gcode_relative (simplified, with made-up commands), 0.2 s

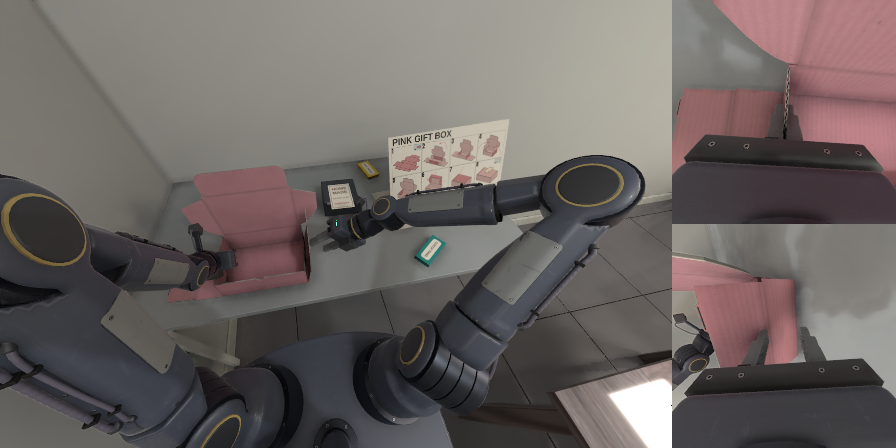R 399 -33 75, 15 75 -64, -1 -65 -76, 45. L 443 252 24, 62 -2 -78, -2 -100 1, 2. Base. Camera 45 -14 622, 61 -11 -79, -18 -98 0

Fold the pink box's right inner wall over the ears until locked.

T1 G91 G1 X0.3 Y26.9 Z6.8 A-0.3 B0.1 C0.0 S45.4
T2 G91 G1 X0.0 Y0.0 Z0.0 A0.0 B0.0 C0.0 S0.0
